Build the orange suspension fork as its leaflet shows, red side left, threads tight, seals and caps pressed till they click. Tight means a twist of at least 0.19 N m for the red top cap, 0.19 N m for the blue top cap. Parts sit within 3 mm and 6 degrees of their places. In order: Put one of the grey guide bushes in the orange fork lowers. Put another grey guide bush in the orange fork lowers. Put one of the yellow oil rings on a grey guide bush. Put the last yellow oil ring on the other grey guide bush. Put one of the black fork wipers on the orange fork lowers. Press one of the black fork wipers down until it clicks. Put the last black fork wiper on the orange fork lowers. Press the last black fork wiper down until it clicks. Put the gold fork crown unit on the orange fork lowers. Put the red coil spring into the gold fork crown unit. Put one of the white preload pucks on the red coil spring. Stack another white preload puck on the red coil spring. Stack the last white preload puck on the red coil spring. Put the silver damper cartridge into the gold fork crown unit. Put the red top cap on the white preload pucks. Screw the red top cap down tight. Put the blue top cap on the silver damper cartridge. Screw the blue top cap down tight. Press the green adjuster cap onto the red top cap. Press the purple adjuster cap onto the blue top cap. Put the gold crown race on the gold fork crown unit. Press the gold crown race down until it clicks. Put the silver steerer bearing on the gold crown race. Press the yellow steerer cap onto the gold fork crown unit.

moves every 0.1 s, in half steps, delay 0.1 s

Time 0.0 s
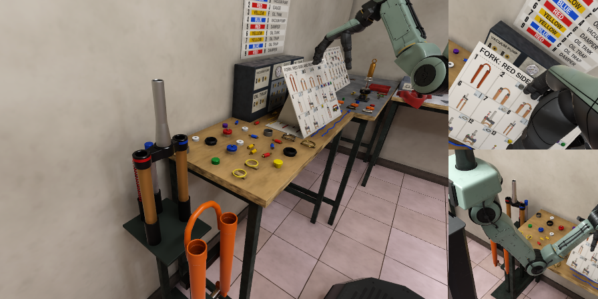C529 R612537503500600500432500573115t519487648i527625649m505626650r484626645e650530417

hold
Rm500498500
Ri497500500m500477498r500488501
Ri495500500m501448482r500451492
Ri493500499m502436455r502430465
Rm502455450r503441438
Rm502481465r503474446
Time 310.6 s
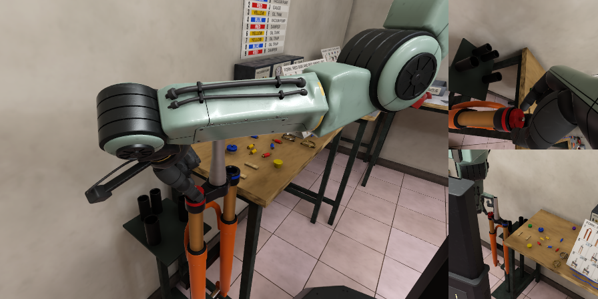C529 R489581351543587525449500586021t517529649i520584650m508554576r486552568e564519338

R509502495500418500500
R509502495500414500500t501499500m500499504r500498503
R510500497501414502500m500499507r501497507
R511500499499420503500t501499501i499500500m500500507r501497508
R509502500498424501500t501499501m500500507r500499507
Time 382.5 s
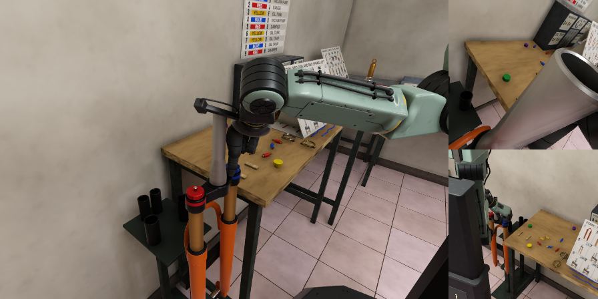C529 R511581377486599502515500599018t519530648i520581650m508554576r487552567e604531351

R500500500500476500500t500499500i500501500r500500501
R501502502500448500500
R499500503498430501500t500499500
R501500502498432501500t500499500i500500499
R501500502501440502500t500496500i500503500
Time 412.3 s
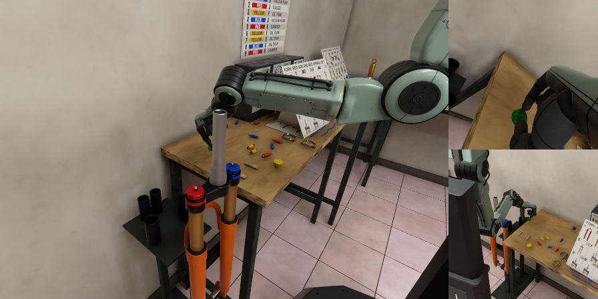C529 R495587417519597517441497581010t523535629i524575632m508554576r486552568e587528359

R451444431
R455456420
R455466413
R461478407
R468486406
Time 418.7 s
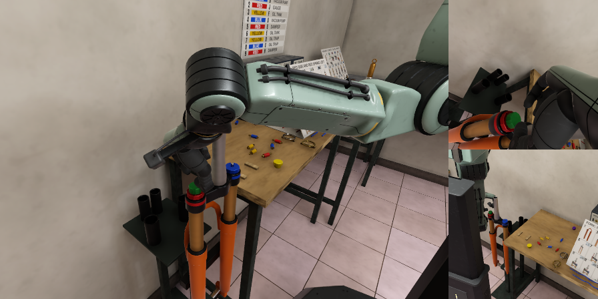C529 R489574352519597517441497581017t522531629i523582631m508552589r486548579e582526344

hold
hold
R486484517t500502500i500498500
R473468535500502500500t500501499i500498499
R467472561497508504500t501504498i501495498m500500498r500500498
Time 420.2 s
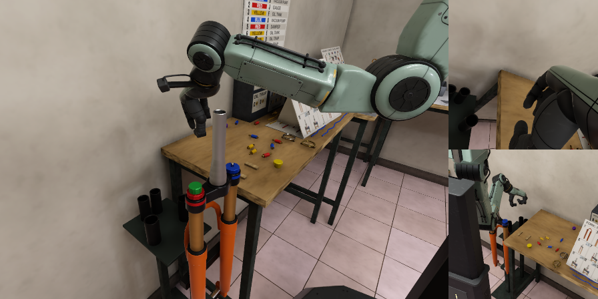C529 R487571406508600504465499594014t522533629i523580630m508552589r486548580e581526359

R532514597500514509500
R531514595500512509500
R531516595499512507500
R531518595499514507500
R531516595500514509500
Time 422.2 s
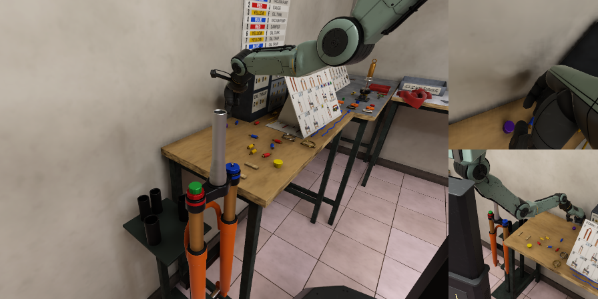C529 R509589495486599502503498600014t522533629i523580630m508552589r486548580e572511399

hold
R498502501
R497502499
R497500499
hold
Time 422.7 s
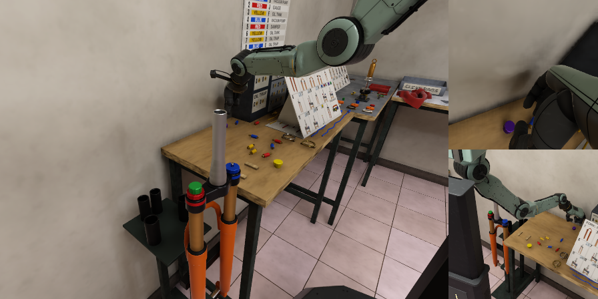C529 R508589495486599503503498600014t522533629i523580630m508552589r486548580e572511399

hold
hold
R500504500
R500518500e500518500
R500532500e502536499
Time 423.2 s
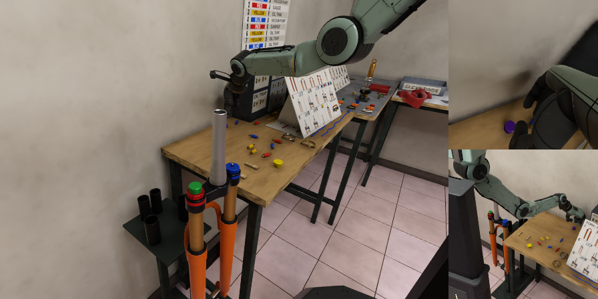C529 R508591495486599503503498600014t522533629i523580630m508552589r486548580e572512399

R500538500e501542497
R498532501e500534500
R500520500e500520500
hold
hold
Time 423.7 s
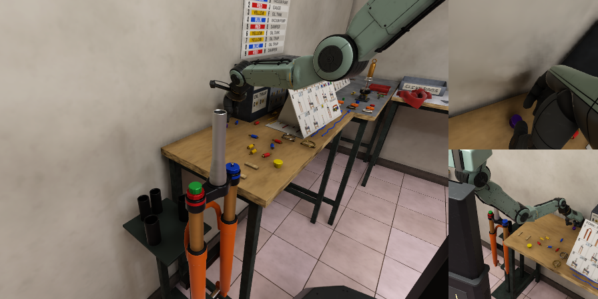C529 R508598495486599503503498600014t522533629i523580630m508552589r486548580e572519399

hold
R500500500
hold
R501508502
R501522506
R500532509
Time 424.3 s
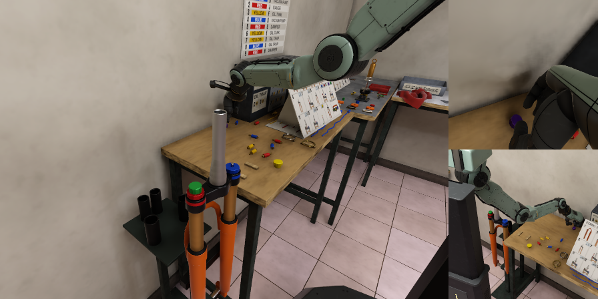C529 R508599495486599503503498600014t522533629i523580630m508552589r486548580e572519399

R501534506
R501524502
hold
R500500500
hold
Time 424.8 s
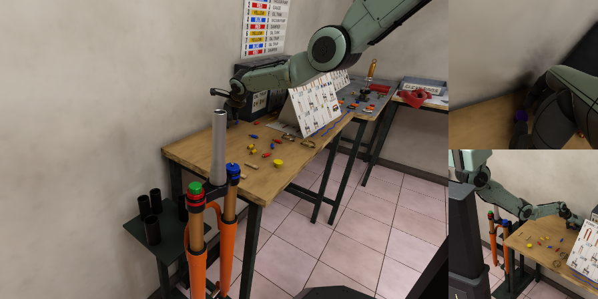C529 R508605497486599503503498600014t522533629i523580630m508552589r486548580e569515403

R500500500
Rt500504500i500496500
Rt500505500i500495500
Ri500495500
Ri501495500
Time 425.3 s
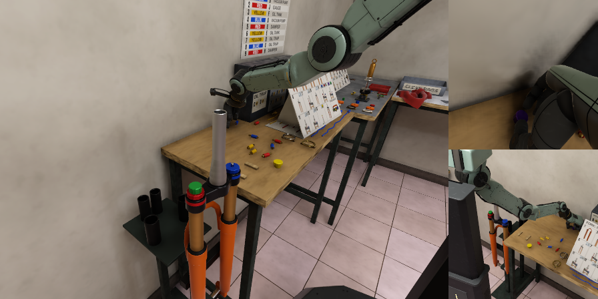C529 R508605497486599503503498600008t523537629i523576630m508552589r486548580e569515403

Ri501495500
Rt500497500i500499500
Rt500501498i500497498m500500499r500500499
Rt501505497i501495496m500500496r500500496
Rt501509497i502491496
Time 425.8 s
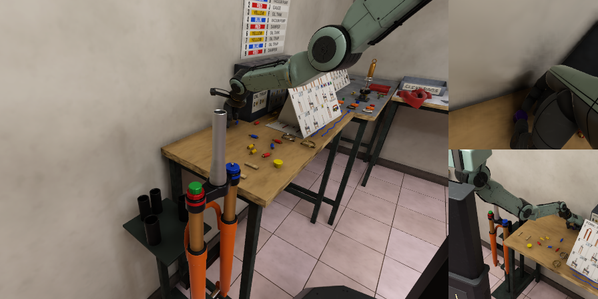C529 R508605497486599503503498600007t522536628i524573630m508552588r486549579e569515403

Rm500500496r500500496
R500498500m500500496r500500497
R500496500m500500496r500500497
R500488500t500509496m500500496r500501497
R500478500m500500496r500501497
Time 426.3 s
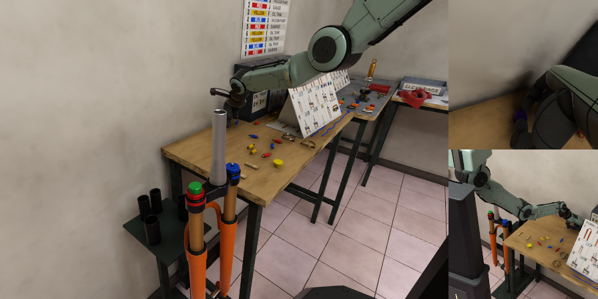C529 R508605497486599503503498600007t523536629i525572631m508552582r486549573e570516403

R502480499
Rm500501497r500501497
R500498500
hold
Rm500501499r500502498
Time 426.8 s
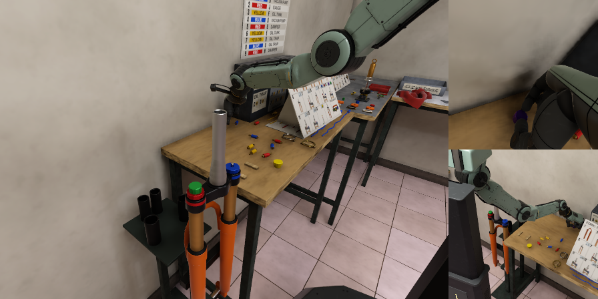C529 R508601497486599503503498600007t523536629i525572631m508553577r486550569e571517401

hold
hold
R502498499
hold
hold
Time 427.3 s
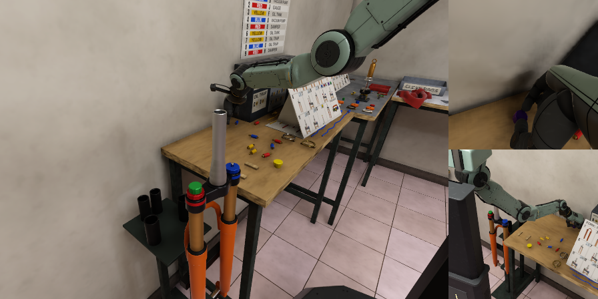C529 R508601497486599503503498600008t523536629i525572631m508554576r486552567e571517401

R500498496
R500490475
R503482451
R505480434
R502480419
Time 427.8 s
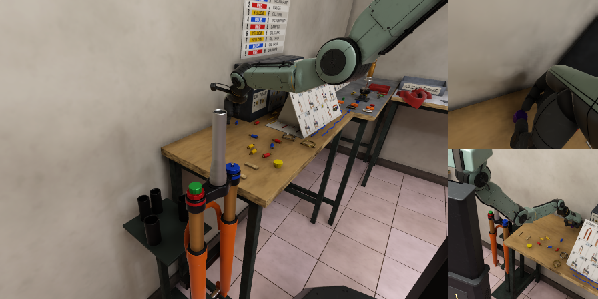C529 R509598489486599503503497600008t523536629i525572631m508554576r486552567e576525391

R502482410
R500482402
R500480398
R500476395
R500474395
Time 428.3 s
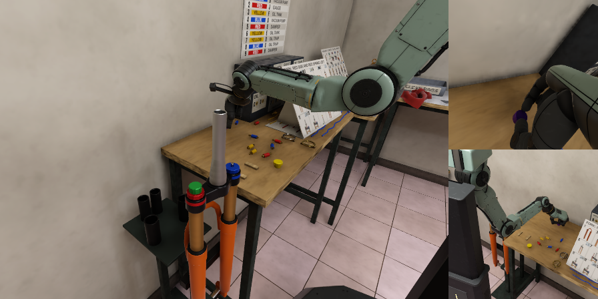C529 R509593466486599504503497600008t523536629i525572631m508554576r486552567e584533376

R499474396
R498474399
R498472399
R499472396
R501472397
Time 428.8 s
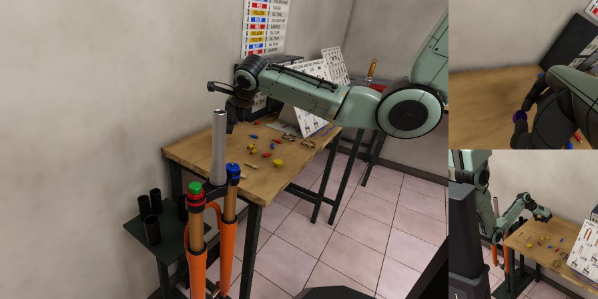C529 R509585435486599504503497600008t523536629i525572631m508554576r486552567e596538359

R501472397
R501472397
R501474397
R503478396
R508484396
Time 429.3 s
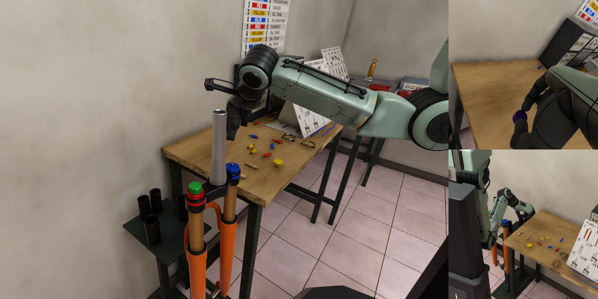C529 R509577409486599504503497600008t523536629i525572631m508554576r486552567e602539354

R509490395
R507498399
R505506416
R504512439
R503508467
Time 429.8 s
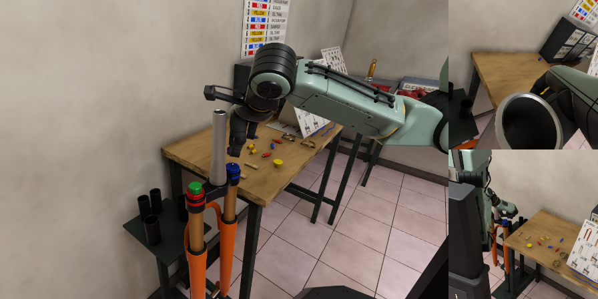C529 R511576381486599504503497600008t523536629i525572631m508554576r486552567e607539352

hold
hold
hold
hold
hold
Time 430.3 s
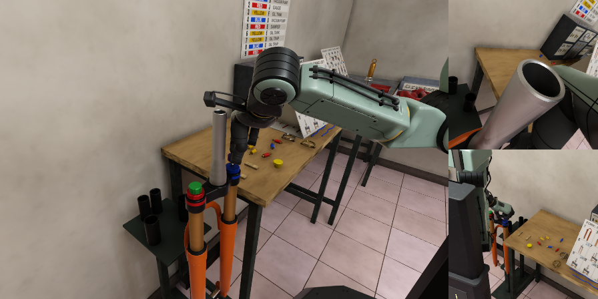C529 R511576378486599503503498600008t523536629i525572631m508554576r486552567e607539352

hold
R500490500500484500500
R499482503500470500500
R502486504500462500500
R501496502500458500500
R498510501501460502500
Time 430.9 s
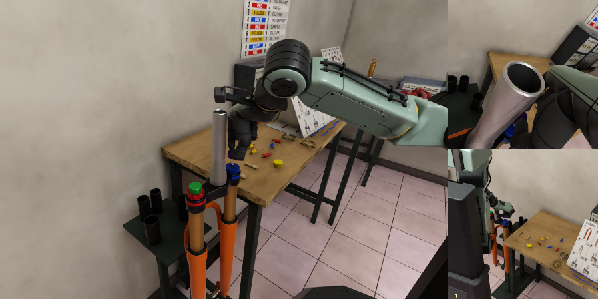C529 R511574378486599499479498598008t523536629i525572631m508554576r486552567e614539352

R499518503501468502500
R498514501500482500500
R500506500
R500500500
R500500500501500502500
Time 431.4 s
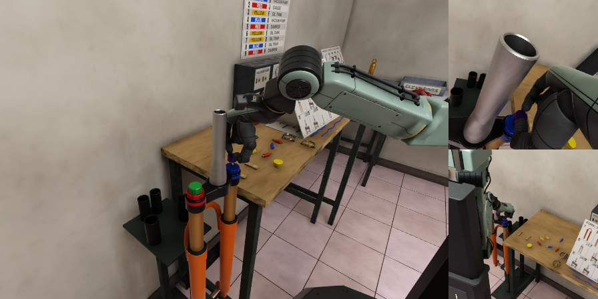C529 R511577379487599497460498592008t523536629i525572631m508554576r486552567e619539352

hold
hold
Rt501510495i501492496
hold
hold
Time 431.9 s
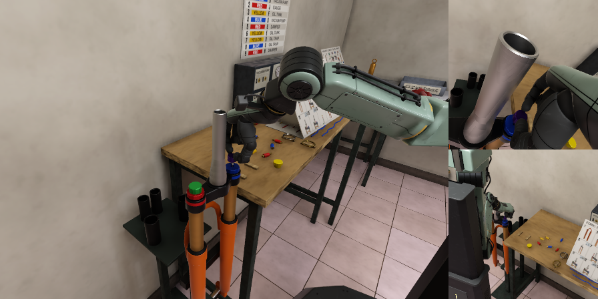C529 R511577379486599497460497592008t523536629i524572631m508554576r486552567e619539352

R502506499
R504510498
R502512499
R500510500
R500508500
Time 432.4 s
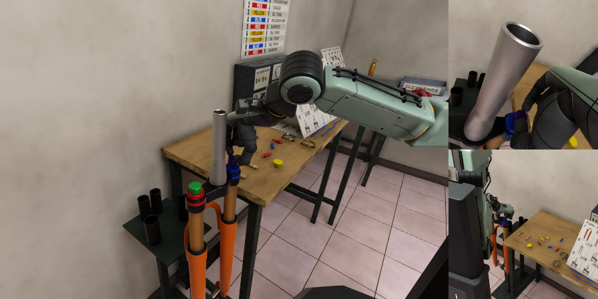C529 R511578378486599497460497592008t523537629i524573631m508554576r486552567e620539352

R500508500
hold
hold
hold
R500506500
R500514500
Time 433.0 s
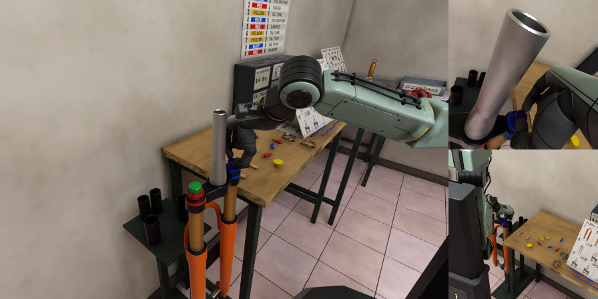C529 R511580378486599497460497592008t523537629i524573631m508554576r486552567e620539352

R500514500
R502516499
hold
hold
hold
R501506502
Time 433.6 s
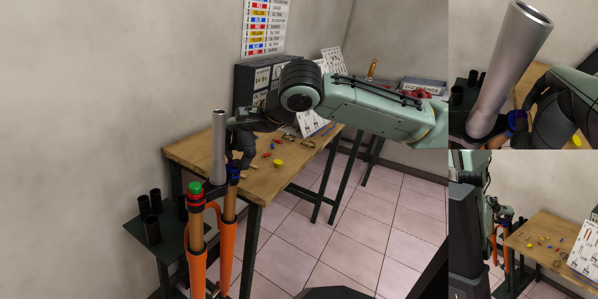C529 R511581378485599497460497592008t523537628i524573630m508554576r486552567e621539352

R501500502
R500496500
R502492499
hold
hold
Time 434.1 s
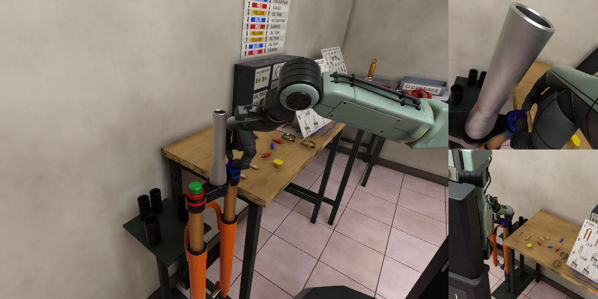C529 R511581378486599497460497592007t523537629i524573631m508554576r486552567e620539352

hold
Rt501505498i501495498
Rt500499500i500499500
R501494502i500501500
hold
Rt500497500i499505500m500499504r500498504
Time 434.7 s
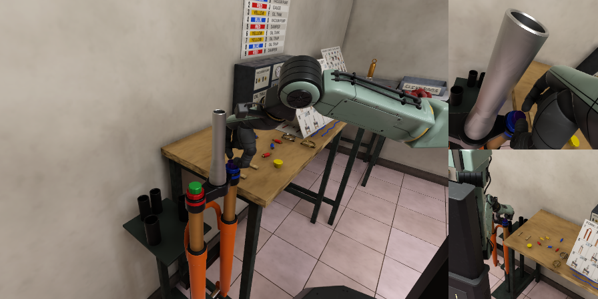C529 R511580378486599497460497592008t523536629i524573631m508554576r486552567e620539351

Rt500495500i499507499m500500507r500498506
Rt499497500i499505499m500500507r500499506
Rm500500507r500499507
Rm500499506r500499506
Rm500499505r500498505
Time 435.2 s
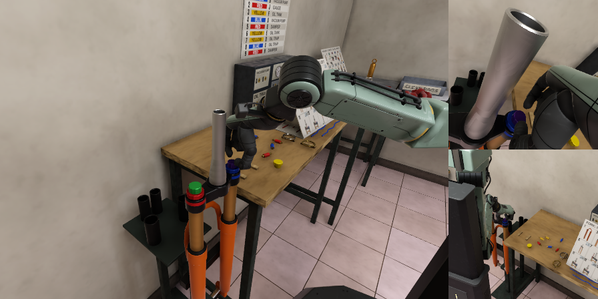C529 R511580378486599497460497592014t522533629i523579630m508553587r486549577e620539351

R500498500
R500492500
R503482501
R504468500
R504472500
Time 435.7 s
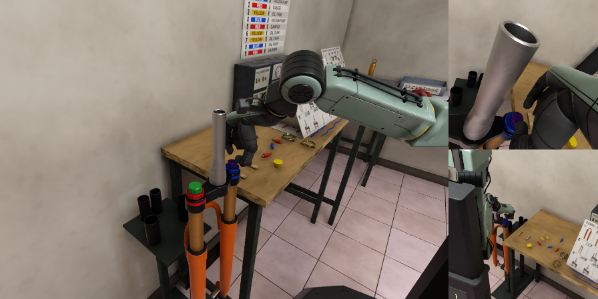C529 R512576378486599497460497592014t522533629i523579630m508552589r486548579e620539351

R501486502
hold
R500500500
hold
R501488511t500497500i499504500
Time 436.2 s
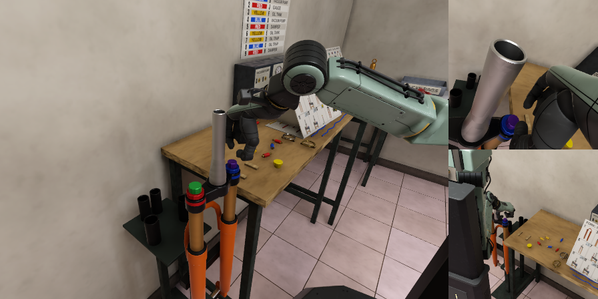C529 R512574379486599497460497592014t522533629i523579630m508552589r486548579e620539351

R505466531t500493500i499507500
R511462558t500490502i499510501
R520476583t500492501
R526490595498502501500
R533500598500506504500
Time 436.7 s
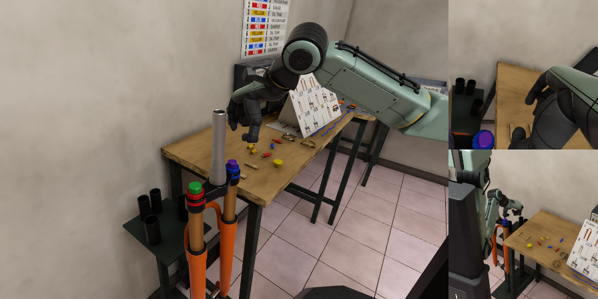C529 R516567396486599496460498592030t522522630i522590631m508552589r486548579e619539349

R541508601501510506500
R545514596499510507500
R549518594499512507500
R554522591500514509500
R558526587500514509500
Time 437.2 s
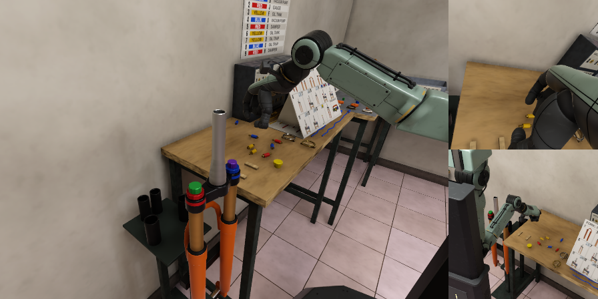C529 R529571423478598495470498595030t522522630i522590631m508553589r486548579e619539345

R563530584502514508500
R567534578501516511500
R573536572501516511500
R580540564501518511500
R584544555502520512500
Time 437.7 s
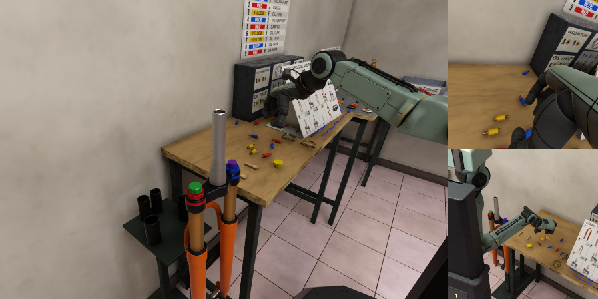C529 R548580444468595498483496599030t522522630i522590631m508553589r486548579e616539341

R590546540500522513500
R596546526500522513500
R597546511503522514500
R597546498503524514500
R594542493503522514500
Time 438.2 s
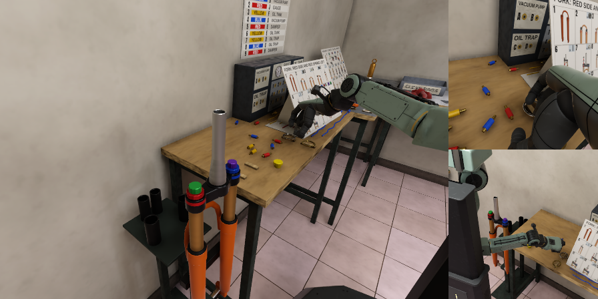C529 R571591451456590506502494600030t522522630i522590631m508553589r486548579e614538334

R586540499504520512500
R566534505502516508500
R532520505
R508506502
hold
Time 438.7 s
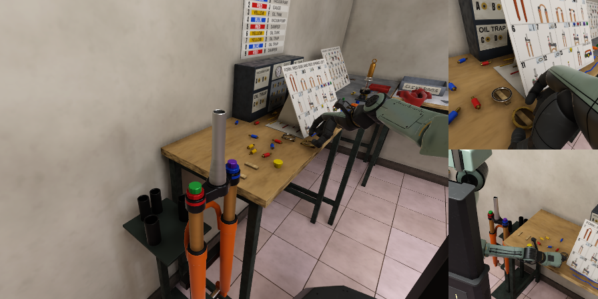C529 R588598451450585513515493599030t522522630i522590631m508553589r486548579e608537329

hold
hold
hold
R498502501
hold
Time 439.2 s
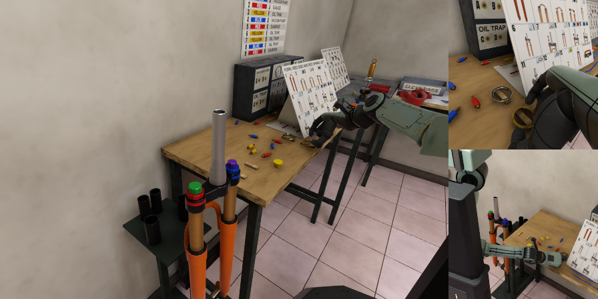C529 R587598451450586513515493599030t522522630i522590631m508553589r486548579e608537329

hold
R502512512
R506526524
R506534524
R504534516
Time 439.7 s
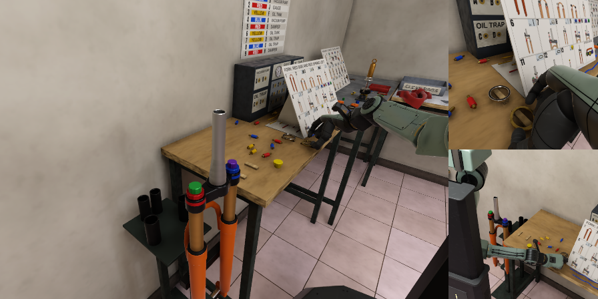C529 R588603455450586513515493599030t522522630i522590631m508553589r486548579e609538334

R502520508
hold
hold
hold
hold
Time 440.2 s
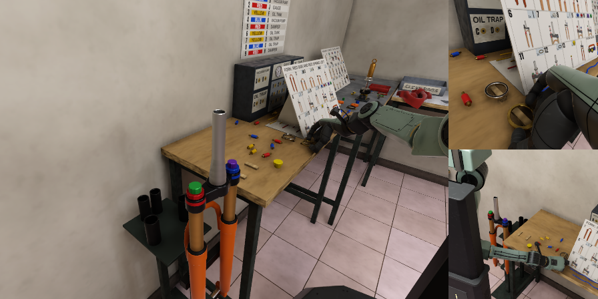C529 R588606456450586513515493599030t522522630i522590631m508553589r486548579e609538336

Rt500504499i500497499
Rt500505499i500495499
hold
Rt500498501i500499500
Rt500501500i501497499m500500499r500500499
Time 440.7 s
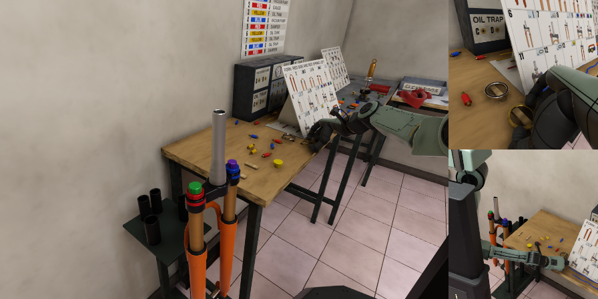C529 R588606456450586513515493599027t522524629i522588631m508553589r486548579e609538336

Rt500502500i501496499m500500496r500501497
Rt501504499i501495499r500500496
R500496500t500505498m500500496
R500488500i500494498m500500496r500500497
R500478500t500506498i501493498m500500496r500500497
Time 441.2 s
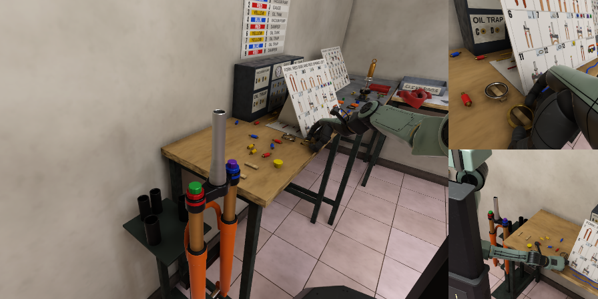C529 R589605456450586513515493599026t522525629i522587631m508553584r486548575e609538335

R500480500i501492497m500500496r500501497
R500490500m500500496r500501497
hold
Rm500501497r500501497
hold
R491486491501490502500
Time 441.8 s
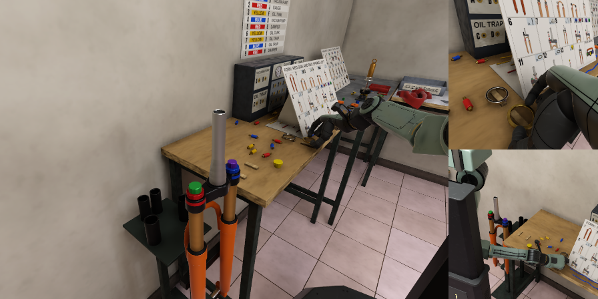C529 R588602456450586513515493599027t522525629i522587631m508553577r486550570e609538335

R474462478501472502500m500501499r500501498
R459448463500458500500
R447446449500454500500
R439448442500454500500
R437448438498454501500
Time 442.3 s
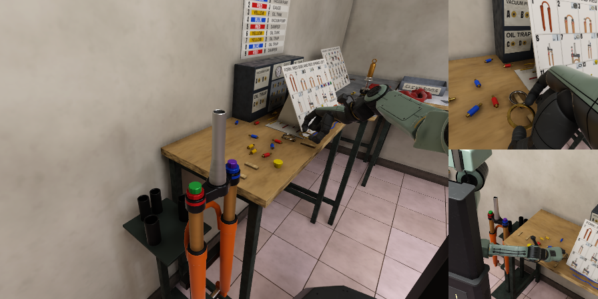C529 R580592448449586500488493599027t522525629i522587631m508555576r486551567e608538333

R436448437498456501500
R438448436499458503500
R438448436499458503500
R437446438499460503500
R437446438496462502500
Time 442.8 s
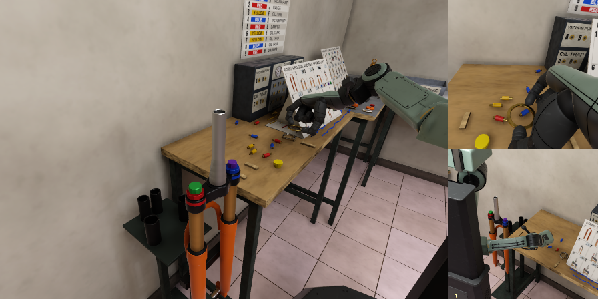C529 R561576428454586479447492584027t522525629i522587631m508555576r486551567e612537331

R438446436496462502500
R436446437498462501500
R436446437498462501500
R438446436497462504500
R438446436497464504500
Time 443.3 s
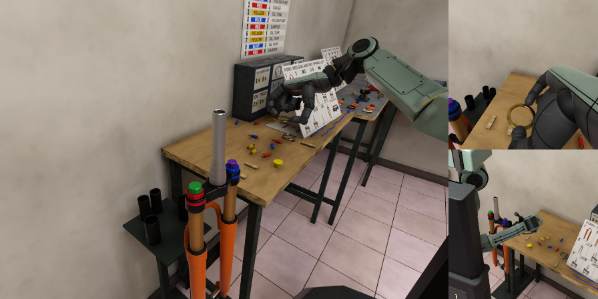C529 R544562409465586463420493560027t522525629i522587631m508555576r486551567e615538337

R436446437498464501500
R436446437498464501500
R435448435498464501500
R434450433498466501500
R432454432496466502500
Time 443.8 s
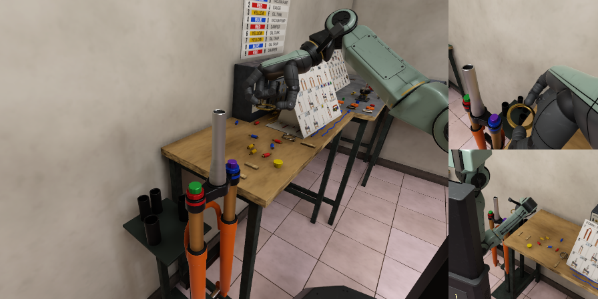C529 R527547391480586454405494530027t522525629i522587631m508555576r486551567e612539350

R431458431497466504500
R431464431499470503500
R430474429498478501500
R433488431496486502500
R442504438
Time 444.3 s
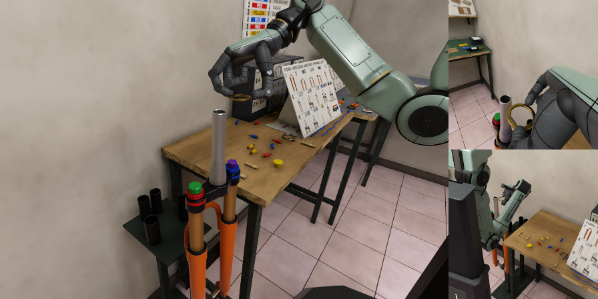C529 R509538372493586449400494504027t522525629i522587631m508555576r486551567e600538359

R460508456
R482504480
hold
hold
hold
